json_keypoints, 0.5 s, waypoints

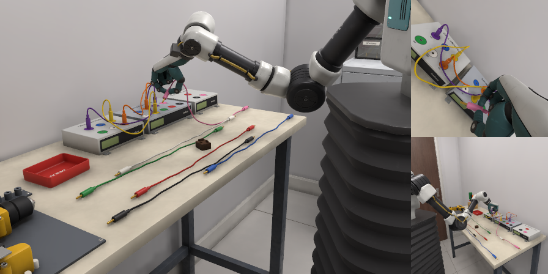R 520 -439 116, -3 -20 -98, 92 -39 6, 0, tips 18 35 106, 19 57 108, 7 45 63, -10 43 56, -22 42 51. Base. Camera 364 706 390, 4 -94 -33, -100 -4 -1
{"arm": {"points": [523.1, -415.6, 233.8, 510.7, -435.4, 115.6, 529.5, -443.4, 116.8], "thumb": [17.9, 35.3, 105.9], "index": [18.6, 56.6, 107.8], "middle": [6.8, 44.9, 62.9], "ring": [-10.1, 43.1, 56.3], "little": [-21.9, 41.8, 51.1]}, "base": [0.0, 0.0, 0.000]}

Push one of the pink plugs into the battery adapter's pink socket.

{"arm": {"points": [535.4, -490.8, 244.8, 507.7, -552.8, 145.3, 526.6, -559.5, 146.3], "thumb": [18.9, 43.3, 101.9], "index": [20.1, 49.1, 103.3], "middle": [6.8, 44.9, 62.8], "ring": [-9.8, 42.6, 56.8], "little": [-21.5, 41.6, 51.6]}}
